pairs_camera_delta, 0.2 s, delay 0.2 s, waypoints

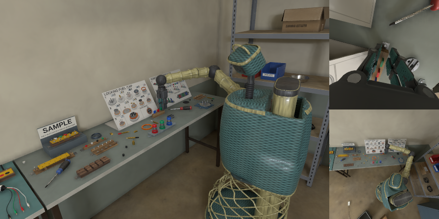R -14 -23 1805, 6 92 38, 73 22 -65, 24. Base. Camera 735, -6 -92 -39

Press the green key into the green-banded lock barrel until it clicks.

position x=+0 y=-1 z=+0 rotation rx=+0.1 ry=+0.0 rz=+0.0 grip=-24 | base forward=+0 left=+0 turn_left=+0.0
